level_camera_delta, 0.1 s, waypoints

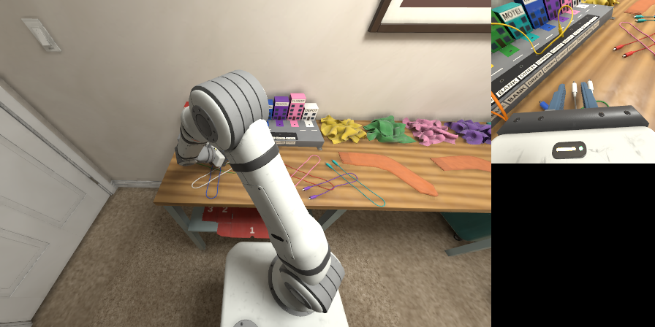R -59 535 515, 66 54 53, 62 1 -79, 30. Base. Camera 578, 0 76 65, 100 0 0

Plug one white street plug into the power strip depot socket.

R506509502501500501500 B500500500
